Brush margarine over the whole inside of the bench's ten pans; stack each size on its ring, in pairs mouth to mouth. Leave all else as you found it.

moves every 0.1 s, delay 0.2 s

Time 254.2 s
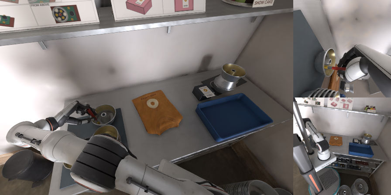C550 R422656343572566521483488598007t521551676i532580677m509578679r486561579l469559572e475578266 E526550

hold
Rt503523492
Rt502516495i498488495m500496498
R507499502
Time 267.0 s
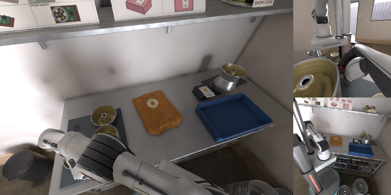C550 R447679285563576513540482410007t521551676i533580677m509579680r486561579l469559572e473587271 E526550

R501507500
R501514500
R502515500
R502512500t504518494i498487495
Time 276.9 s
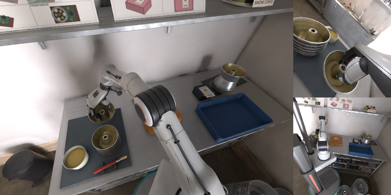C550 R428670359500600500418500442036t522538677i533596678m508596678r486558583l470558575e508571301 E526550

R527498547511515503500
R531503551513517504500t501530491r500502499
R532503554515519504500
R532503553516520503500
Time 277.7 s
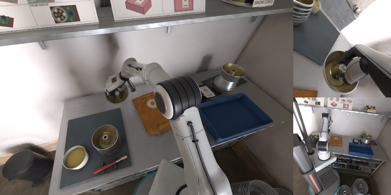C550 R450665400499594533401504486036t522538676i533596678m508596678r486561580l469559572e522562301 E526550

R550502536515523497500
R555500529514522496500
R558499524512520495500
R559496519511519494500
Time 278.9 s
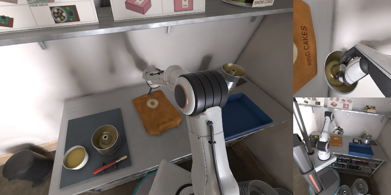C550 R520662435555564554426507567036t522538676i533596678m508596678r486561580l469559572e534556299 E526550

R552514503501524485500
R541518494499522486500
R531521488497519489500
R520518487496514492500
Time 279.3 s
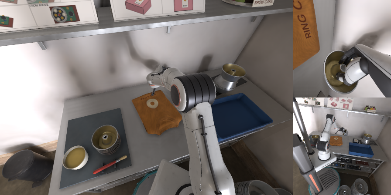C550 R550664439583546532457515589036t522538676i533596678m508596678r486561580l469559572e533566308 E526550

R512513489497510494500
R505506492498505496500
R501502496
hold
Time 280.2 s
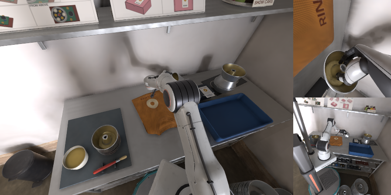C550 R561672433593535509481525595036t522538676i533596678m508596678r486561580l469559572e530577315 E526550

R501509498
R501506499
R500505499500500501500
R500505498
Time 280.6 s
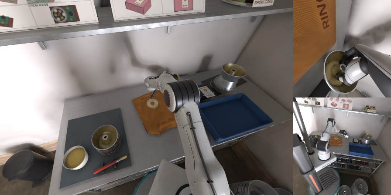C550 R561676432592539509481524595036t522538676i533596678m508596678r486561580l469559572e530578315 E526550

Rt500530491i498484496
hold
hold
Rt501515496i499492498m500492497
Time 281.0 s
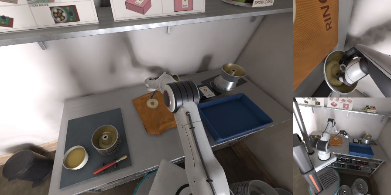C550 R560678433592539509481524595036t521538676i533596678m508596678r486561580l469559572e530579316 E526550

Rt501500500i500501500m500500501
Rt501499500m500501500
Rt500499500i500502500m500502500
R501500499t500499500i500502500m500502500
Rt501498500i500503500m500503500
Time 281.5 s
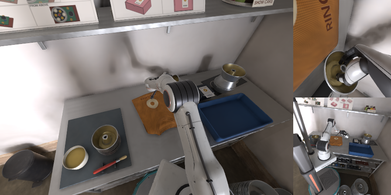C550 R560678433591539509480524595040t520536677i533597678m508597679r486561580l469559572e530579316 E526550

Rt501491500i500508500m500508500r500497504l501498504
Rt501488500i500509500m500509500r500496505l500498505
Rt500492500r500498509l501498508
Rt500498500r500499507l501499506
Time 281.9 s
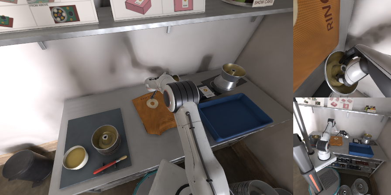C550 R561679433592539509480524595045t521534677i533599678m508600678r486561580l469559572e530579316 E526550

Rr500500506l500500504
Rm501500499l500500502
Rr500500503l500500502
Rl501500502
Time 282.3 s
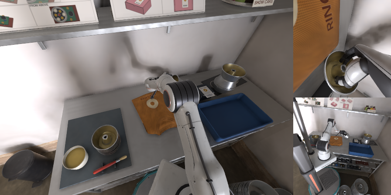C550 R561678433591539509480524595062t521525677i533607678m508608678r486557590l469556581e530579316 E526550

R494495498l501500502
R481489496r500500501l501499501
R470483496
R465481495
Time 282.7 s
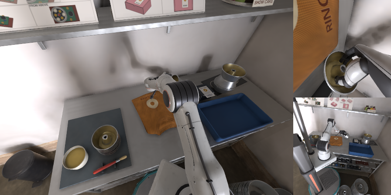C550 R559677432591539509480524595061t521525677i533608678m509608677r486557593l470556584e530579316 E526550

R473485496
R487492497
hold
hold
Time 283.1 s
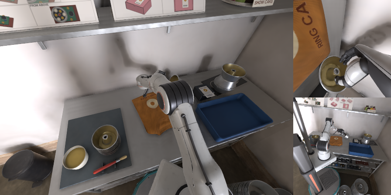C550 R547671431591539509480524595061t521525677i533608678m509608677r486557594l470555584e524577313 E526550

hold
R504487502501502505500t500494500i500506500m500506500
R509473505501503511500t500489500i500511500m500511500
R515461508502504517500t500484500i500516500m500515500
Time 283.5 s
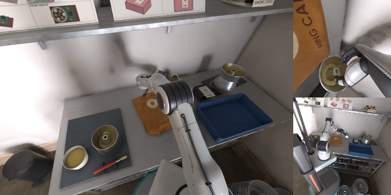C550 R546671431591540509481524595061t521525677i533608678m509608677r486557594l470555584e524577313 E526550

R519458509502506521500t500483500i500517500m500517500
R526462510502508523500t500483500i500517500m500517500
R533470511501509522500t500483500i500516500m500517500
R539486510499510521500t501487500i500516499m500517500
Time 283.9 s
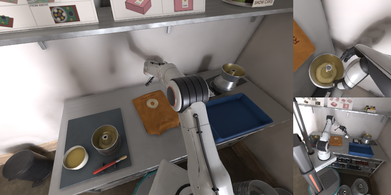C550 R552656435579562504482517597100t521506677i533628678m509627678r486557594l470555584e531568309 E526550

R543499509497511521500t500487498i500512499m500513500
R544513506495511521500
R542521504494510522500
R537526502494508523500
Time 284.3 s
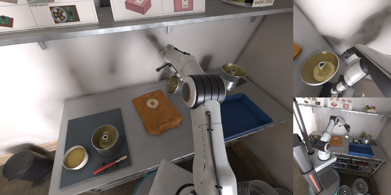C550 R568654439555583491493516598136t521487676i533648677m509648678r486557594l470555584e543567311 E526550

R532526501495507525500
R522519501498506527500
R515510502501505528500
R507497502503505529500
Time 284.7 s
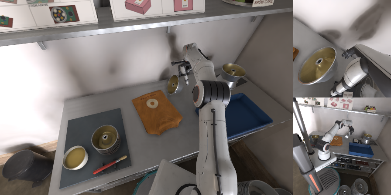C550 R581665439522595478497523597136t521484675i533648677m509649678r486557594l470555584e557581318 E526550

R500489500504505529500
R498488496504505529500
R499493493503505529500
R503499491503504529500
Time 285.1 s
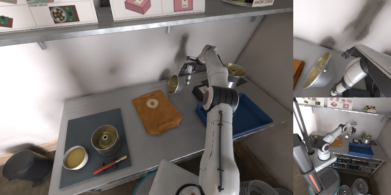C550 R581664440480596482494517598136t521484675i533648677m509649678r486557594l470555584e571590320 E526550

R507502489503503529500
R511503489504503526500
R512503491505503522500
R510502493504503516500
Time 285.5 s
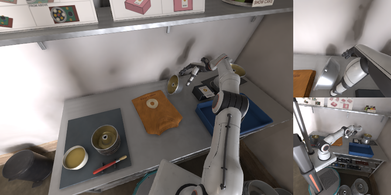C550 R581663437443581489493509599136t521484675i533648677m509649678r486557594l470555584e581596318 E526550

R507501495502502511500
R503500496501501506500
R501501497
hold
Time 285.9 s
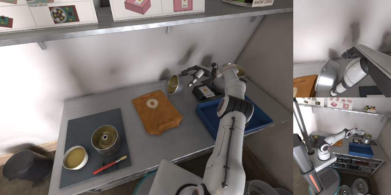C550 R584663436427568495495502600136t521484675i533648677m509649678r486557594l470555584e589601316 E526550

hold
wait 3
R499499498
hold
hold
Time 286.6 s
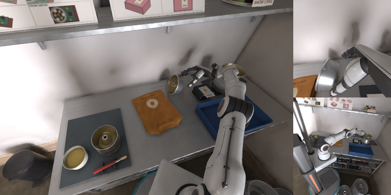C550 R584663436426567495495502600136t521484675i533648677m509649678r486557594l470555584e589602316 E526550

hold
Rt501493498i497508497m496506500
Rt501491497
Ri498507497
Ri500506498
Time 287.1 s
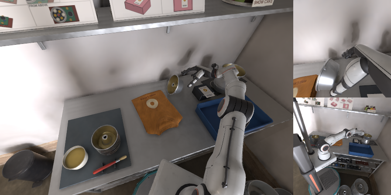C550 R584663436426567495495502600136t521484675i533649677m509649678r486557594l470555584e589601316 E526550

hold
hold
hold
Ri500499501
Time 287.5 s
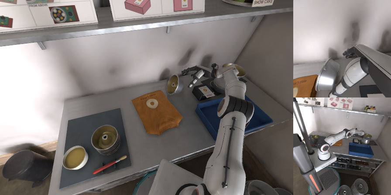C550 R584663436426567495495502600136t522475672i531658673m505654678r486557594l470555584e589601316 E526550

hold
Ri500500501
hold
hold
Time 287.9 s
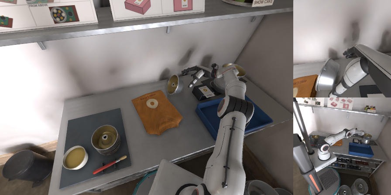C550 R584663436426567495495502600136t522475672i531658673m505654678r486557594l470555584e589601316 E526550

R493507497500501501500
R487516496500501502500
R482522496500501503500
R481523496500501503500
R481518496500501502500
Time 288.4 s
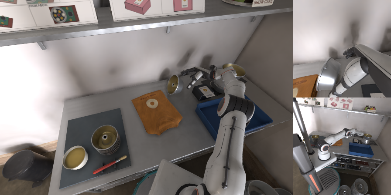C550 R581667435425566496496502600136t522475672i531659673m505654678r486557594l470555584e588600316 E526550

R482511496
R483506497
R483506497
R483505498
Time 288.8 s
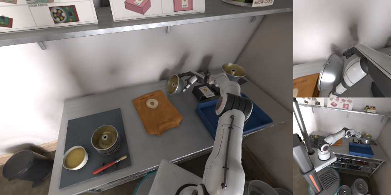C550 R573675434423564496497502600136t522475672i531659673m505654678r486557594l470555584e585598317 E526550

R485504498
R492502498
hold
hold
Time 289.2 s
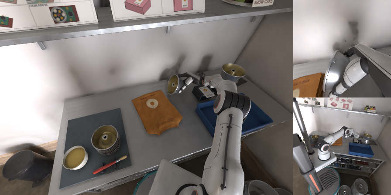C550 R566678434423564496497502600136t522475672i531659673m505654678r486557594l470555584e582595317 E526550

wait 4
R501499499
hold
hold
hold
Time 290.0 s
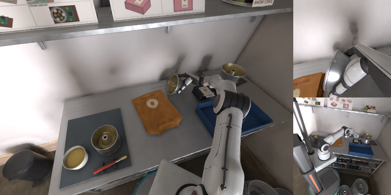C550 R565678434423564496497502600136t522475672i531659673m505654678r486557594l470555584e582595317 E526550

R500499497500500499500
R500499495501500498500
hold
hold
hold
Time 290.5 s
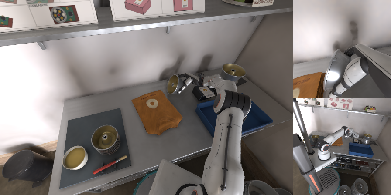C550 R565678433424565497497502600136t522475672i531659673m505654678r486557594l470555584e582593317 E526550

Rt499511504i503487505m503492500
R501499498t499513504i503485505m503490500
Ri502488504m503492500
Rt500502500i500496501m501495500
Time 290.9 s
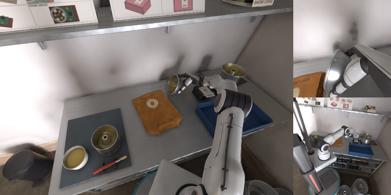C550 R565678433424565497497502600136t522481674i533652676m507650678r486557594l470555584e582593317 E526550

Ri500498501m500495500
Rm500495500
Rt500501501m500495500
Rt500513503i500495501m500498500
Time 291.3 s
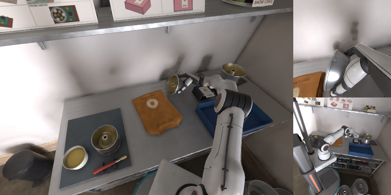C550 R566678433424565497497502600136t521483674i534648677m509642678r486557594l470555584e582593317 E526550

Rt500527505i499490503m500493501r500500497l500501498
R500499499t501538505i499484504m500486501r500500496l501500496
Rt501539504i499479505m500481500r500500496l501501496
Rt500537504r500500496l501501496
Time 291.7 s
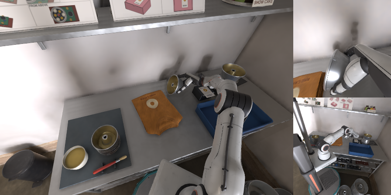C550 R566678433424565497497502600136t522488676i534649677m509642678r486557592l470556583e582593317 E526550

Rr500500496l501501496
Rr500501496
Rt501537504r500501496l500501497
Rr500501496l500501497
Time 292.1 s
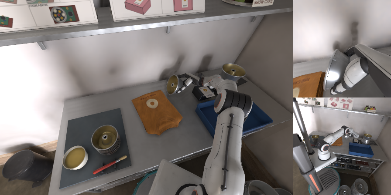C550 R566678433424565497497502600135t521488676i534648677m509641678r486557587l470557578e582593317 E526550

hold
Rr499501497l500501497
hold
Rr499502498
hold
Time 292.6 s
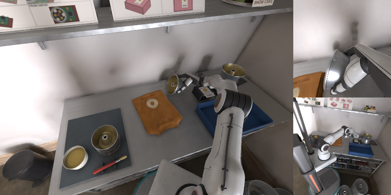C550 R566678433424565497497502600135t521488676i534648677m509641678r486558581l469559573e582593317 E526550

hold
R500496499r500502499l500501500
R500493499
R500488499
R500486499
R500490499
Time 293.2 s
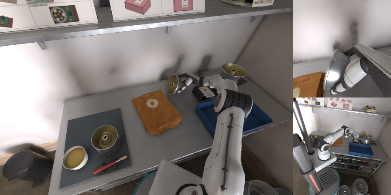C550 R566678433424565497497502600135t521488676i534648677m509641678r486561580l469559572e582592317 E526550

hold
R500499498
hold
R500496499
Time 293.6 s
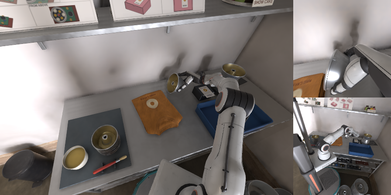C550 R565674433424565497497502600135t521488676i534648677m509641678r486561580l469560572e582590316 E526550

R499488499500499499500t502536504i498478505
R496480498500498496500
R490481496500495490500
R484487495500492483500
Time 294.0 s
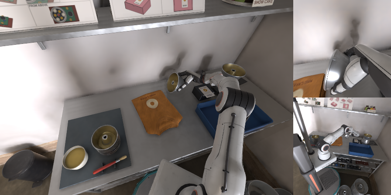C550 R565671433425566496496502600135t521488676i534648677m509641678r486561580l469560572e581589316 E526550

R483491495500490478500
R485490495501490476500
R490487496503490474500
R494486497504490474500
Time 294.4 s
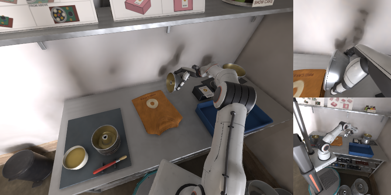C550 R560667431446583489486504599135t521488676i534648677m509641678r486561580l469560572e575580314 E526550

R499486499505490474500
R504486500505490475500
R510486503505491474500
R514487505506492474500
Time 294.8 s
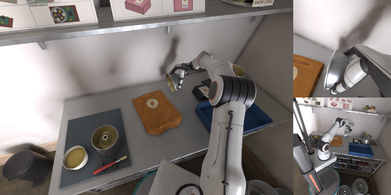C550 R560664430478597488475506597135t521488676i534648677m509641678r486561580l469560572e565569310 E526550

R518488506506492475500
R522488508506493474500
R526488510506494474500
R528487512506495475500
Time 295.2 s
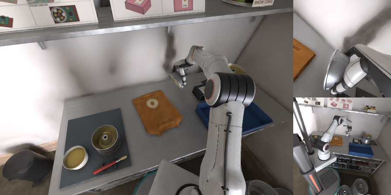C550 R569658434521598497466510593135t522488676i534648677m509641678r486561580l469560572e559564307 E526550

R529483512506498478500
R529477512506501481500
R531468512507505484500
R533461512509507485500
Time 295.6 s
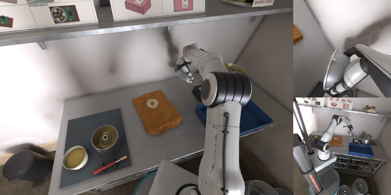C550 R581652439550586506465514593135t522488676i534648677m509641678r486561580l469560572e555563307 E526550

R538457511510509487500
R543458508510510488500
R550462506509509490500
R554469504509508490500t500535504
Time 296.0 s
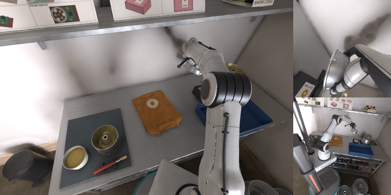C550 R598633445569571509479508597135t522488676i534648677m509641678r486561580l469560572e555562307 E526550

R559477501508508491500
R560485499507507491500
R563492496505505491500
R562498493504504492500
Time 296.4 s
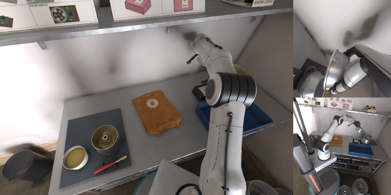C550 R622621447579561508491498600135t522488676i534648677m509641678r486561580l469560572e559564307 E526550

R562504490502504493500
R562507489501503493500
R556509488501502494500
R549510487501502495500
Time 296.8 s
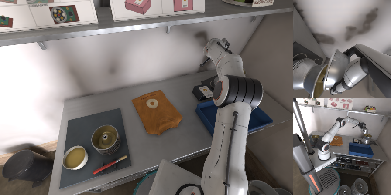C550 R648620444585552505497495600135t522488676i534648677m509641678r486561580l469560572e567568309 E526550

R537509488500501497500
R525506491500501498500
R513502494
R504501498500500499500
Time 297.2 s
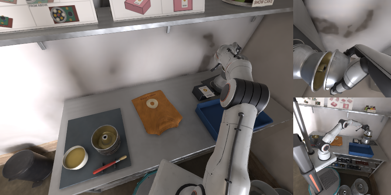C550 R667624440588547504499495600135t522488676i534648677m509641678r486561580l469560572e575572309 E526550

hold
R500499498
Rt499535504i499477505
hold
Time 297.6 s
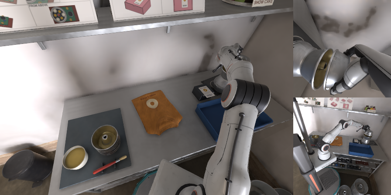C550 R669625439589546503499495600135t522488676i534648677m509641678r486561580l469560572e577573309 E526550

R500500498
R497504494501500499500
R495509491503500498500
R495510492
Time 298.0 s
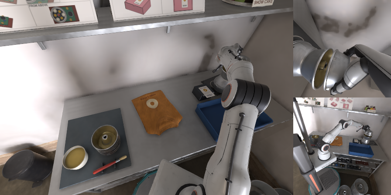C550 R669625439589546503499495600135t521487676i534647678m509641678r486561580l469560572e576573309 E526550

R498508496
R500507498
R500508498
R500504498
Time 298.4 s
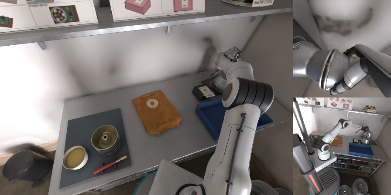C550 R667629437590544505499492600135t521487676i534647678m509641678r486561580l469560572e576570308 E526550

hold
hold
Rt502487496i502510496m500512498
Rt504489497m501514498
Rt506489497i503512495
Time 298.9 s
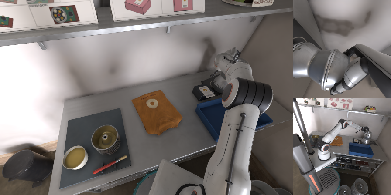C550 R667630437590544505499491600135t521487676i533647677m508641678r486561580l469560572e576571308 E526550

Rt502490496i500510496m499507500
Rt498494497i497503499m498502501
Rt497499499i496500500m497500501
Rt498503501m498498501
